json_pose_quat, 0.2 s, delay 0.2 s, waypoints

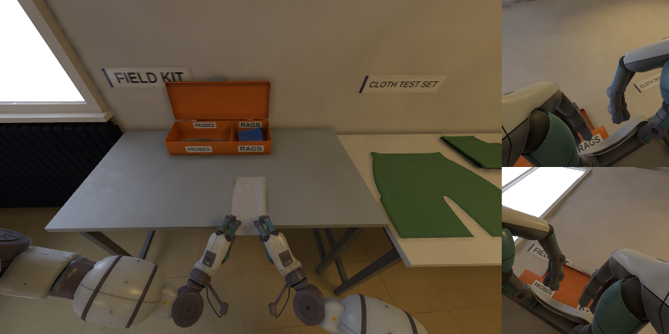R 498 -34 826, 81 39 -44, 39 20 90, 29, tips 21 33 153, 29 82 154, 6 82 154. L 500 58 827, 82 -37 -43, -40 17 -90, 25, tips 22 -36 152, 30 -80 154, 6 -83 154. Base. Head 0 45. Camera 196 0 1447, 71 0 -71, 0 -100 0
{"right": {"position": [0.498, -0.034, 0.826], "rotation": [0.283, 0.447, 0.722, 0.446], "gripper": 0.029, "thumb": [0.021, 0.033, 0.153], "index": [0.029, 0.082, 0.154], "middle": [0.006, 0.082, 0.154]}, "left": {"position": [0.500, 0.058, 0.827], "rotation": [0.288, -0.463, 0.709, -0.447], "gripper": 0.025, "thumb": [0.022, -0.036, 0.152], "index": [0.030, -0.080, 0.154], "middle": [0.006, -0.083, 0.154]}, "base": [0.000, 0.000, 0.000], "head": [0.001, 0.786]}

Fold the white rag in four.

{"right": {"position": [0.496, -0.034, 0.830], "rotation": [0.275, 0.452, 0.729, 0.434], "gripper": 0.020, "thumb": [0.022, 0.038, 0.153], "index": [0.029, 0.078, 0.154], "middle": [0.006, 0.077, 0.154]}, "left": {"position": [0.498, 0.058, 0.831], "rotation": [0.280, -0.468, 0.717, -0.434], "gripper": 0.019, "thumb": [0.021, -0.037, 0.153], "index": [0.030, -0.078, 0.155], "middle": [0.006, -0.079, 0.154]}}
